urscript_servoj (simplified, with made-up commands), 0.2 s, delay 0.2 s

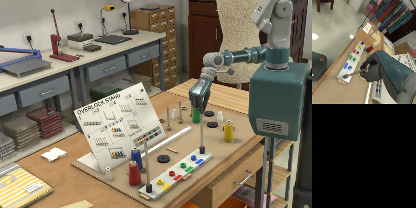R joints 68 77 -68 131 102 -60 -26, 375 -148 244, 0 0 -100, 25 97 1, 0, tips 11 35 124, 19 53 125, 7 45 70, -10 41 62, -21 40 56. Torso joints 768. Base. Camera -174 1250 941, 44 -80 -40, -89 -46 -6
servoj([1.1836, 1.3389, -1.1784, 2.2780, 1.7811, -1.0423, -0.4596])
rq_move(255)
set_thumb([0.011, 0.035, 0.124])
set_index([0.019, 0.053, 0.125])
set_middle([0.007, 0.045, 0.070])
set_ring([-0.010, 0.041, 0.062])
set_little([-0.021, 0.040, 0.056])
set_torso([0.768])
set_base([0.000, 0.000, 0.0000])

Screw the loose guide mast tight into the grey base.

servoj([1.1840, 1.3384, -1.1778, 2.2759, 1.7799, -1.0422, -0.4598])
rq_move(239)
set_thumb([0.017, 0.031, 0.124])
set_index([0.016, 0.061, 0.126])
set_middle([0.007, 0.045, 0.069])
set_little([-0.022, 0.040, 0.056])
